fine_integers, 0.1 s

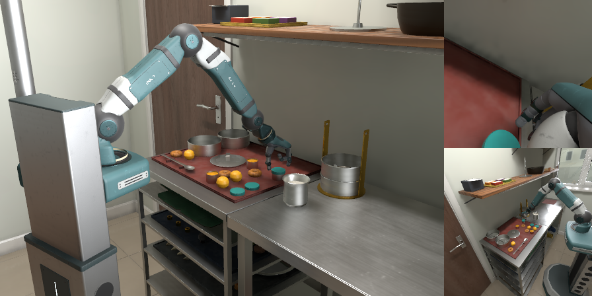R 631 -252 64, 11 7 -99, 82 -57 5, 41, tips 15 8 124, 15 85 126, 6 43 74. Base. Camera -692 -980 636, 76 57 -32, 59 -80 -2
63123,-25225,6406,-27602,-14564,-2072,4113,1508,833,12436,1523,8542,12578,633,4349,7409,0,0,0

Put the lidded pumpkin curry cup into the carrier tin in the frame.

63069,-25267,6331,-28181,-12715,-3800,4143,1516,767,12432,1527,8583,12576,629,4346,7490,-1,-1,-2
